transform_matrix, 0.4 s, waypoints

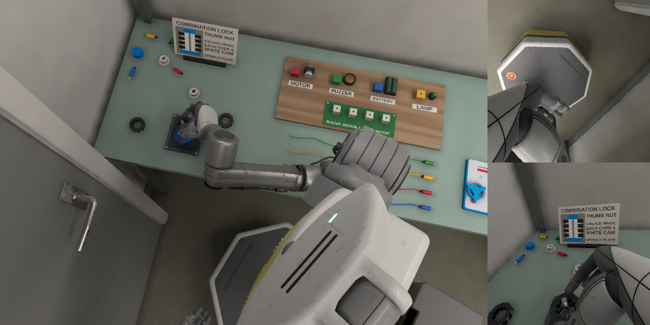R 523 -244 876, 60 25 -76, 30 -95 -7, 27, tips 13 19 134, 17 76 135, 7 49 67, -11 47 60. L 216 182 728, -13 -99 2, 16 0 99, 104, tips 9 10 133, 25 -112 135, 6 -113 135, -11 -113 131. Base. Camera 162 35 1920, 14 -25 -96, -85 -52 1
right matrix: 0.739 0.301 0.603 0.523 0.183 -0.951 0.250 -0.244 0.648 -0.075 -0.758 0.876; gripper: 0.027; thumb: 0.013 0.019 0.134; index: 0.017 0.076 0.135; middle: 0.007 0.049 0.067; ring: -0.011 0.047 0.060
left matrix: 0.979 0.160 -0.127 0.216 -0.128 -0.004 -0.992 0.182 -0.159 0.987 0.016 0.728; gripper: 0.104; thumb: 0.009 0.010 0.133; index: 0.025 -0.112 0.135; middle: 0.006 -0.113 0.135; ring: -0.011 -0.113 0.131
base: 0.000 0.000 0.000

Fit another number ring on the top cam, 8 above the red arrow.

right matrix: 0.739 0.302 0.603 0.524 0.183 -0.950 0.251 -0.244 0.649 -0.075 -0.757 0.872; gripper: 0.012; thumb: 0.013 0.031 0.133; index: 0.018 0.066 0.133; middle: 0.007 0.048 0.068; ring: -0.011 0.046 0.061
left matrix: 0.979 0.160 -0.127 0.216 -0.128 -0.006 -0.992 0.182 -0.159 0.987 0.015 0.728; middle: 0.007 -0.113 0.135
